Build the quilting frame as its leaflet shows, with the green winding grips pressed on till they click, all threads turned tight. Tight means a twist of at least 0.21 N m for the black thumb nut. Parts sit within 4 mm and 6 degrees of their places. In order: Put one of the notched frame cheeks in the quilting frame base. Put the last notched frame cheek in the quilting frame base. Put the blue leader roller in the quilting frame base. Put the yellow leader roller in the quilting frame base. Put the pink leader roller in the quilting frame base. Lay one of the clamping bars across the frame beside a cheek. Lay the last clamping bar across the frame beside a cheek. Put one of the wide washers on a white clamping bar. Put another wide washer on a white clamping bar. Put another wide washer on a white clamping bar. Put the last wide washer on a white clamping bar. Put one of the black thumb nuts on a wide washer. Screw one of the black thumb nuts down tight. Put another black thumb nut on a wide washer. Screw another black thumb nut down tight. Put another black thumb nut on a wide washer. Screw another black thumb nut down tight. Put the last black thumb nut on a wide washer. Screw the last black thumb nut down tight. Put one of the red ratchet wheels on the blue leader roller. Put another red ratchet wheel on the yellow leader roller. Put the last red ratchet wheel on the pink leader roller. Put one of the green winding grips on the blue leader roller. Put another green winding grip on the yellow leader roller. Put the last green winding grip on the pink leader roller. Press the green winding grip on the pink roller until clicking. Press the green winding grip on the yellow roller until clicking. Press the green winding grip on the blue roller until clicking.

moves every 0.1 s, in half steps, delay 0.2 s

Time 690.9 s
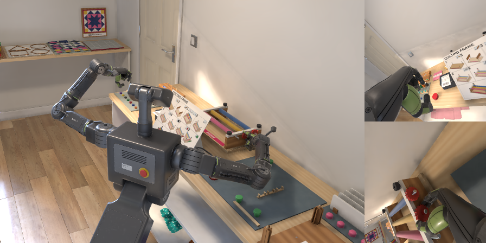C526 R605740709452500588547585525044t516516625i524575626m506574625r490543556l478542551e596726587 L430678728527591532442542430016t517474607i517431608m506456574r490460566l478461560e359700671

Rt500499500i500503500m500504500r500498506l500499504
Rt499501500r500499504l501498506
Rr500497504
Rr500498504l500499502
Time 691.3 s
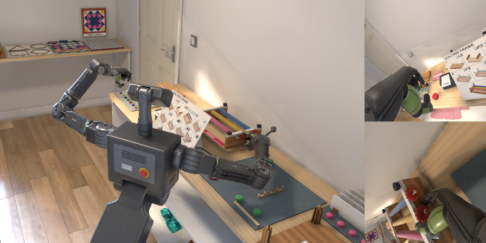C526 R605740709452500588547585525053t516513625i524580626m506580625r490541560l478541555e596726587 L430678728527591532442542430016t517474607i517431608m506456574r490460566l478461560e359700671

Rl500500502
hold
Rr500501501
R504498492t500496500i500504500m500504500r500501501
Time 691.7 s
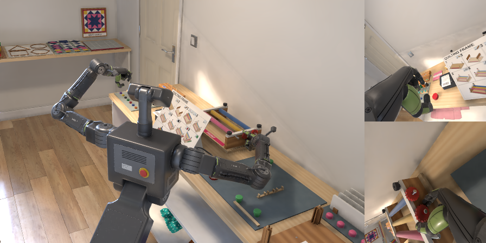C526 R605740709452500588547585525052t515513625i524580626m506580625r490539564l478540559e596726587 L430678728527591532442542430016t517474607i517431608m506456574r490460566l478461560e359700671

R514498474r500501501l501499501
R520494455m500503500r500501501
R517484441
R502472429
R475456418
